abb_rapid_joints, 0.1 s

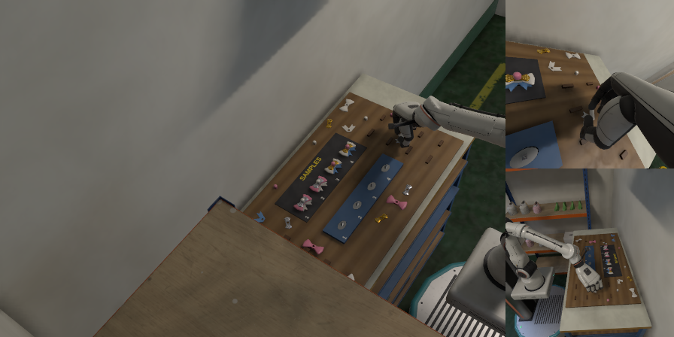R joints 15 -6 120 -38 41 41, 564 -168 874, 5 4 -100, 70 -72 0, 5, tips 24 48 155, 25 86 157, 9 62 105, -14 57 94, -30 55 85. Torso joints 318. Base. Camera 72 996 2332, 45 -42 -79, -78 -62 -12
MoveAbsJ [14.5,-5.6,119.6,-38.4,40.6,40.6], vmax, fine, tool0;
g_MoveTo 5.1;
Set_thumb [24.4,47.6,155.0];
Set_index [25.3,86.1,156.7];
Set_middle [8.8,61.8,105.4];
Set_ring [-14.0,57.4,94.0];
Set_little [-30.5,55.2,84.7];
Set_torso [318.0];
Set_base [0.0,0.0,0.0];

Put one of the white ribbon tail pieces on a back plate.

MoveAbsJ [14.0,-5.1,120.3,-40.7,39.8,43.8], vmax, fine, tool0;
Set_thumb [24.5,47.6,155.0];
Set_index [25.2,85.6,156.6];
Set_middle [8.6,62.1,105.8];
Set_ring [-14.0,57.6,93.2];
Set_little [-29.6,55.4,84.2];
